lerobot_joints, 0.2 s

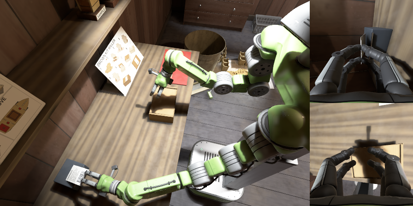R joints -9 -19 93 52 56 -131 151, 549 -86 188, 34 20 -92, 2 -98 -20, 30, tips 18 -23 147, 18 23 147, -18 23 147, -18 -23 147. L joints 30 18 16 62 74 -42 -53, 749 432 117, 98 -4 -17, -17 1 -99, 0, tips 19 5 147, 18 -6 146, -18 -4 146, -18 7 146. Torso joints 682. Base. Camera 360 509 996, 18 -54 -83, -96 -27 -3
{"right_j1.pos": -9.1, "right_j2.pos": -18.7, "right_j3.pos": 93.2, "right_j4.pos": 51.8, "right_j5.pos": 56.2, "right_j6.pos": -131.2, "right_j7.pos": 151.3, "right_grip.pos": 24, "right_thumb_x.pos": 18.4, "right_thumb_y.pos": -23.2, "right_thumb_z.pos": 146.8, "right_index_x.pos": 18.4, "right_index_y.pos": 22.7, "right_index_z.pos": 146.8, "right_middle_x.pos": -18.4, "right_middle_y.pos": 22.6, "right_middle_z.pos": 146.8, "right_ring_x.pos": -18.4, "right_ring_y.pos": -22.6, "right_ring_z.pos": 146.9, "left_j1.pos": 30.1, "left_j2.pos": 18.3, "left_j3.pos": 16.5, "left_j4.pos": 62.1, "left_j5.pos": 73.9, "left_j6.pos": -42.1, "left_j7.pos": -53.0, "left_grip.pos": 0, "left_thumb_x.pos": 18.6, "left_thumb_y.pos": 4.7, "left_thumb_z.pos": 146.6, "left_index_x.pos": 18.4, "left_index_y.pos": -6.2, "left_index_z.pos": 146.5, "left_middle_x.pos": -18.4, "left_middle_y.pos": -4.4, "left_middle_z.pos": 146.3, "left_ring_x.pos": -18.4, "left_ring_y.pos": 6.6, "left_ring_z.pos": 145.8, "t1.pos": 682.2, "forward.pos": 0.0, "left.pos": 0.0, "turn_left.pos": 0.0}

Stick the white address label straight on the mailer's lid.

{"right_j1.pos": -9.1, "right_j2.pos": -18.7, "right_j3.pos": 93.2, "right_j4.pos": 51.8, "right_j5.pos": 56.2, "right_j6.pos": -131.2, "right_j7.pos": 151.3, "right_grip.pos": 24, "right_thumb_x.pos": 18.4, "right_thumb_y.pos": -23.4, "right_thumb_z.pos": 146.9, "right_index_x.pos": 18.4, "right_index_y.pos": 23.0, "right_index_z.pos": 146.9, "right_middle_x.pos": -18.4, "right_middle_y.pos": 22.9, "right_middle_z.pos": 146.9, "right_ring_x.pos": -18.4, "right_ring_y.pos": -22.9, "right_ring_z.pos": 147.0, "left_j1.pos": 30.1, "left_j2.pos": 18.4, "left_j3.pos": 16.3, "left_j4.pos": 62.0, "left_j5.pos": 74.2, "left_j6.pos": -42.0, "left_j7.pos": -53.3, "left_grip.pos": 0, "left_thumb_x.pos": 18.5, "left_thumb_y.pos": -9.4, "left_thumb_z.pos": 139.5, "left_index_x.pos": 18.4, "left_index_y.pos": 13.5, "left_index_z.pos": 136.4, "left_middle_x.pos": -18.4, "left_middle_y.pos": 14.8, "left_middle_z.pos": 136.0, "left_ring_x.pos": -18.4, "left_ring_y.pos": -10.6, "left_ring_z.pos": 137.2, "t1.pos": 682.1, "forward.pos": 0.0, "left.pos": -0.1, "turn_left.pos": 0.0}
